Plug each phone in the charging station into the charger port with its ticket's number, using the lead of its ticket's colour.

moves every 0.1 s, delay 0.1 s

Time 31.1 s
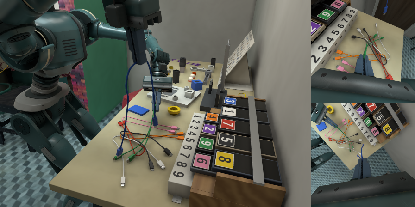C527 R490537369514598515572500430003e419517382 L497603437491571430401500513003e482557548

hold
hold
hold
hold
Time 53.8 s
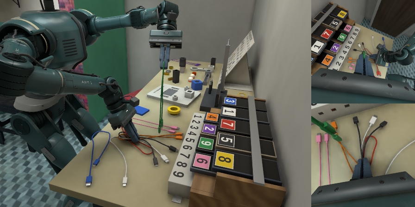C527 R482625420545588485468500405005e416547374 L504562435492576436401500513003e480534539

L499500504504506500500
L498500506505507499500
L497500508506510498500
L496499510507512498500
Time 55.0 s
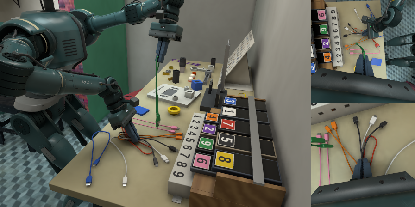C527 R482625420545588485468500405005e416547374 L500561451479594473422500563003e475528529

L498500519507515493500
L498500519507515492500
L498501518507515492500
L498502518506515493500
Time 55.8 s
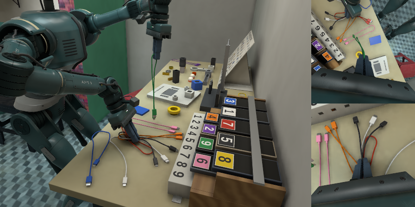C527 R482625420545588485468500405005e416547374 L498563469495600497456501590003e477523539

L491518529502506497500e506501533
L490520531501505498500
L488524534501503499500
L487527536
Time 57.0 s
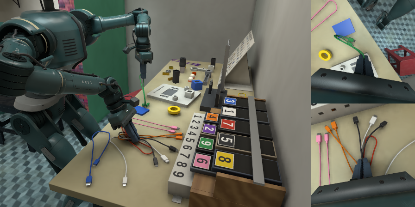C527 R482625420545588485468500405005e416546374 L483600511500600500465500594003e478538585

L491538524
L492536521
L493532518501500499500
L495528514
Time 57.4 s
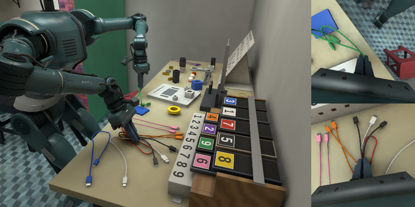C527 R482625420545588485468500405005e416547374 L479616521499600500465500594003e474545595

L496523510
L498518508
L498512505
L499507502500500500516
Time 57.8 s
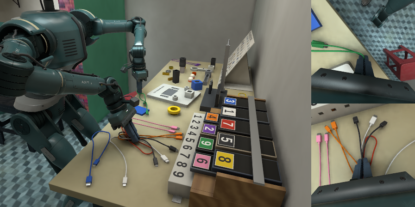C527 R482625420545588485468500405005e416547374 L477626526500600500465500594003e472550598

L500504500
L500502500
hold
hold
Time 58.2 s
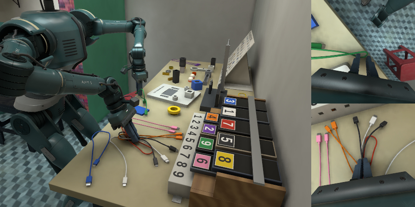C527 R482625420545588485468500405005e416547374 L477627526500600500465500594019e472551598

hold
hold
hold
hold
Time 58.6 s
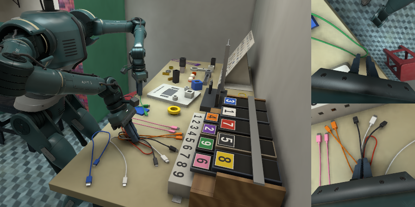C527 R482625420545588485468500405005e416547374 L477627526500600500465500594019e472551598

hold
hold
hold
hold
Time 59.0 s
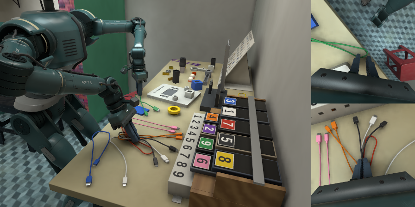C527 R482625420545588485468500405005e416547374 L477627526500600500465500594019e472551598

hold
hold
hold
hold
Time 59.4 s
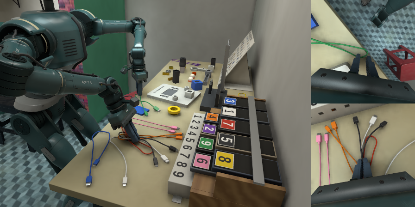C527 R482625420545588485468500405005e416547374 L477627526500600500465500594019e472551598

hold
R500500500500500500536 L500496500
R500499500 L500490500
R500498500 L500483499
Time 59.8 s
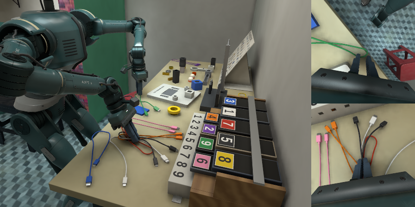C527 R482625420545588485468500405005e416547374 L477626526500600500465500594019e472551599

R500495500 L500480500
R500487500 L501487500
R500480500 L500495500500500500481
R500481499500500500491e496496500 L500495500e500494500
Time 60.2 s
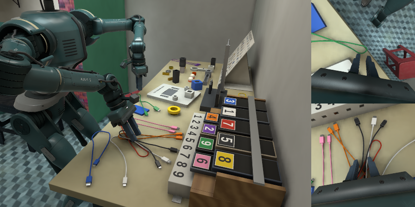C527 R482621420545588485469500405032e415546374 L477620526500600500465500594017e472548599

R501486500e498493500 L500492499
R505486505501500503500e507488504 L499488494
R510484511502501507500 L498486487
R512488516504502512500 L498488473500499501500
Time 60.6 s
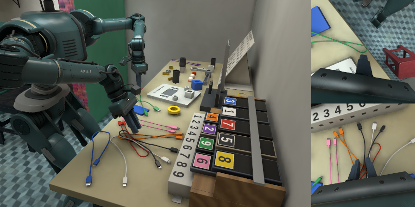C527 R484613421542590486468500405019e415542374 L477615524501600500465500594000e472546599

R513496520505502516500 L498493462
R514500523506502517500 L499496455e519496455
R513503524506502517500 L499498454
R512504524506502517500 L499499453499502500500
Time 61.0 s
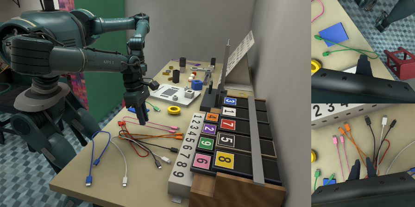C527 R490611430520598492465500406019e427538381 L476612508500600501464499593000e479544584

R512505525507502517500 L499500453499503500500
R512504525507501517500 L500500453499505499500
R512504525507501517500 L499501454499506499500
R511504523506502516500 L499502458500505500500
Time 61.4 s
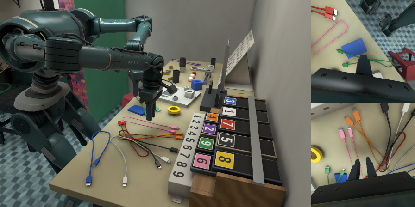C527 R495613441494600502463500407019e441540393 L476612487500600500470500595000e483545564

R510503522506501515500 L500503463500505500500
R508502518505501512500 L500502472
R506502513504501508500 L499501481
R504501508502500504500 L499501491
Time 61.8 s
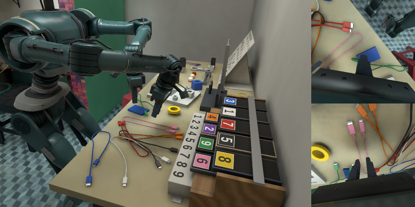C527 R499614450473596511462500408019e451545405 L475613473500600501475499597000e483547548

hold
L501500500
hold
L500500500
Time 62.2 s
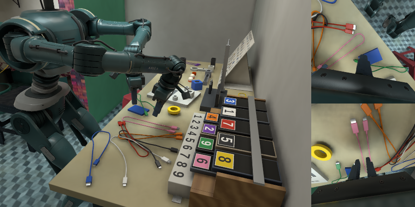C527 R500615451471595512462500407019e453547408 L475613471500600500475500597000e482547546

B500496497
B501490493
B502482488
B503476484
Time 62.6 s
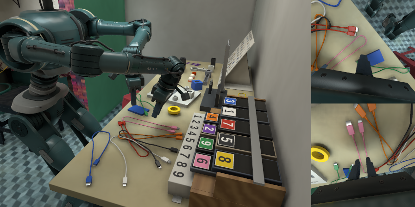C527 R499614448472595512461500408019e452547405 L475613469500600500476500597000e483547543

B504471481
B504468479
B504468479
B504469479
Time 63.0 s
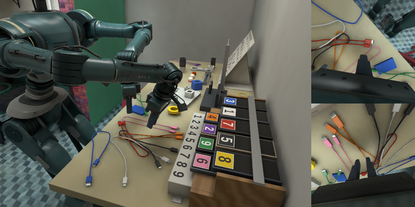C527 R495614429472595513456500410019e445547389 L472613451500600500481500598000e484547525

B503471481
B503475484
B502481487
B502488491
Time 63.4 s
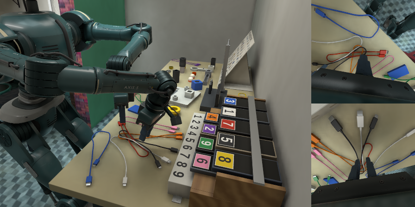C527 R489614408473595515450500413019e437547373 L467613432500600500487500599000e484547506

hold
hold
hold
hold
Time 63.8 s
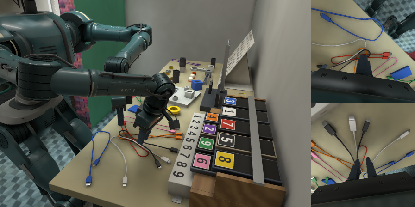C527 R488615405473595515450500414019e435547369 L466613429500600500488500599000e484547502

hold
R498504498500503500500 L498508500
R496509496500506500500 L496516500
R494515494500508500500 L495520500
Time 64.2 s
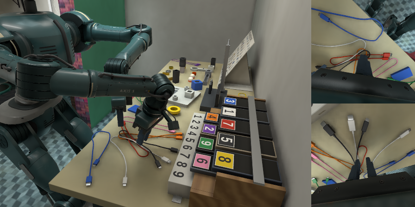C527 R487616405474595516447500415019e435547369 L466616429500600500488500599000e484548502

R494518494500509500500 L497520500
R495518495500507500500 L498517500
R497516497 L499512500
R498513499 L499509500
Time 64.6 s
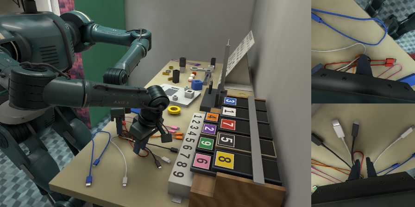C527 R485623403476595519438500421019e432550365 L465623429500600500488500599000e483552501

R499509499 L500507500
R500505500 L500506500
R500504500 L500504500
L500503500
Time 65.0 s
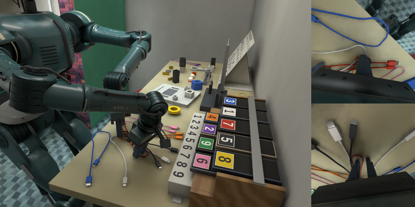C527 R485627402476595519438500421019e432553365 L464626429500600500488500599000e483554500

hold
R500502500500501500481
hold
hold
hold
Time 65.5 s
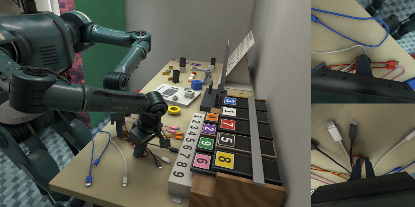C527 R485627403476595519438500422013e432553365 L464626429500600500488500599000e483554500

hold
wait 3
R500499495
R500495489
R500492483
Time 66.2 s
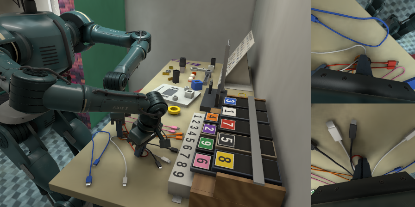C527 R485627402476595519438500422003e432553365 L464626429500600500488500599000e483554500

R499491479
R498492477e493492492
R498492477
R497492478
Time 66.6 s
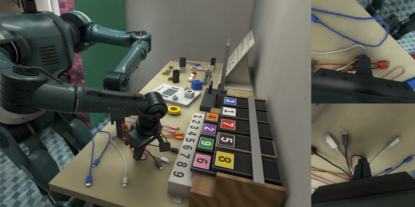C527 R484623393476595519438500422003e429551362 L464626429500600500488500599000e483554500

R496492478
R496491478
R496490478
R495488478
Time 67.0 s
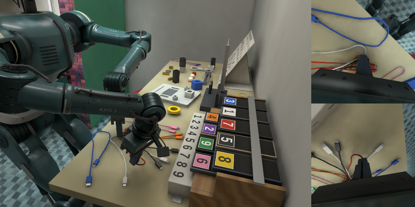C527 R483620385476595519438500422003e425549358 L464626429500600500488500599000e483554500

R495487480500499500500
R495486482500497500500
R495484483499495500500
R494482484499494499500
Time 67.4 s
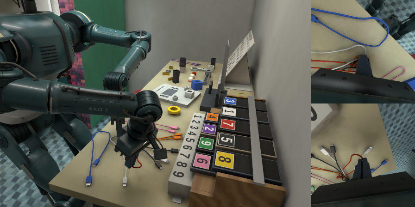C527 R480614376476595519438500421003e421546355 L464626429500600500489500599000e483554500

R494479485499494499500e490488494
R493472485499493499500e489484494
R492466487499491499500e490482495
R492462490499491499500e490482496
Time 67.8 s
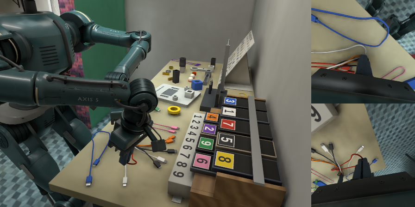C527 R477604369476596515447500415003e417541352 L464626429500600500489500599000e483554500

R492460495499491499500e491483497
R494458499499490499500e492482499
R495459502499490499500e495482501 L500503501
R496459505499491499500e496484502
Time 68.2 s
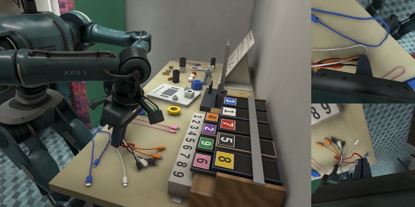C527 R474587367477597511460500409003e413534351 L464626429500600500489500599000e483554500

R497459507499491499500e498483504
R498460508499491498500e500479506
R499463508499492498500e499475508
R500469507499493499500e500474510
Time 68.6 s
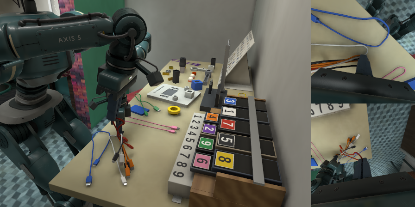C527 R472569370478597507473500404002e412526352 L464626429500600499489501599000e483554500

R501475506500494500500e501478510
R501480506500495500500e500481509
R501482505499496499500e499484508
R501486504499497499500e500488507
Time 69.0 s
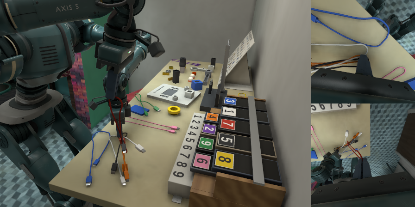C527 R472558372478598504482500402002e412516356 L464626429500600500489501599000e483554500

R501490502500498500500
R501495501
hold
hold
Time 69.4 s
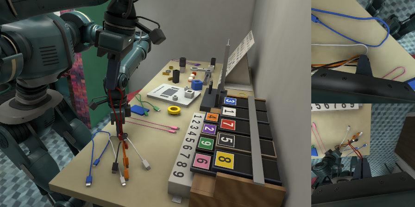C527 R472553374479598503485500401002e412513358 L464626429500600500489501599000e483554500

hold
hold
hold
hold
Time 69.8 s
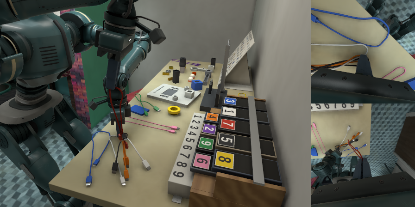C527 R472553374479598503485500401002e412513358 L464626429500600500489501599000e483554500

R498495500500498499500
R496489500500496498500e493491501
R494483501500494498500e491486503
R492480501500493498500e492486503
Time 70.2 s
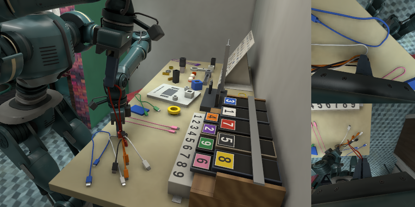C527 R471551374481598502488500401002e410511358 L464626429500600500489500599000e483554500

R491479501500493498500e491490501
R491479501500493498500e490489502
R492480501500494498500e490486504
R493482501500494498500e491488504
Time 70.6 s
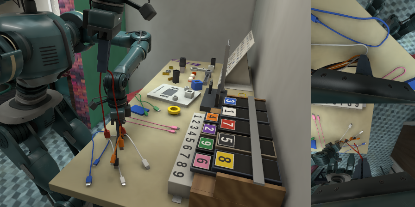C527 R467542374484599501499500400002e406506359 L464626429500600500489500599000e483554500

R495485501500495499500
R496490501500497499500
hold
R500499500500499500500
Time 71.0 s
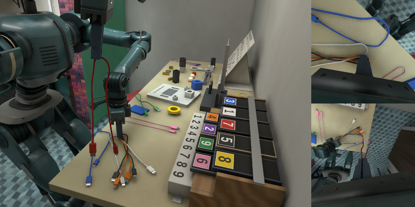C527 R465536375486599499506500400002e403502360 L465626429500600500489500599000e483554500

hold
hold
hold
hold
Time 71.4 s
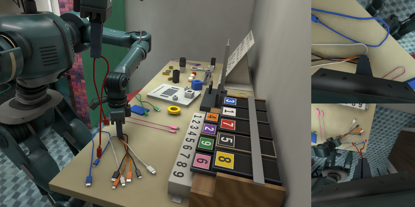C527 R465536375486599499506500400002e403502360 L465626429500600500488500599000e483554500

hold
hold
hold
hold
